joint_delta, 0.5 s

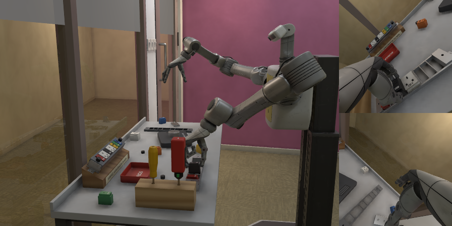R joints 69 73 -34 95 -101 86 -155, 633 -300 1094, 0 0 -100, 99 17 0, 104, tips 9 -10 133, 25 112 135, 7 113 135, -11 113 131. L joints 77 110 -110 143 34 -46 73, 447 444 860, -7 12 -99, -100 0 7, 40, tips 14 -22 134, 26 -78 135, 7 -78 135, -11 -47 60. Torso joints 619. Base. Camera 324 1680 1325, 17 -96 -21, -99 -17 -2

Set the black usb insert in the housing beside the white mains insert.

L494501498496482515515485t499480496i499508498m500510497r500501500 B500500500
